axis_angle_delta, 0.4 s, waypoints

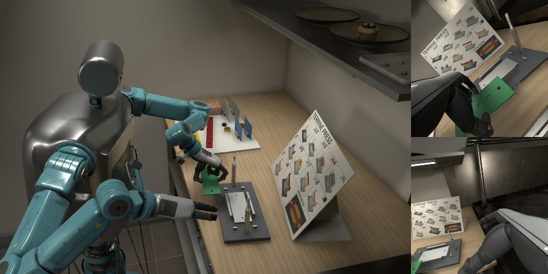R 420 -302 270, 20 74 -65, 97 -26 0, 96, tips 15 -12 123, 24 105 124, 6 106 125. L 429 57 86, 0 0 -100, -98 -22 0, 32, tips 15 -14 111, 16 -79 111, 6 -45 63. Base. Camera 546 -1028 893, -11 86 -50, 99 12 0

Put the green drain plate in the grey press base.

right position: 0.0 0.0 0.0; thumb: 0.0 0.0 0.0; index: 0.0 0.0 0.0; middle: 0.0 0.0 0.0
left position: 1.2 -8.5 -0.5; gripper: 1.7; thumb: 0.1 -1.1 -0.2; index: 0.1 1.1 -0.3; middle: 0.0 0.0 0.0
base: 0.0 0.0 0.0
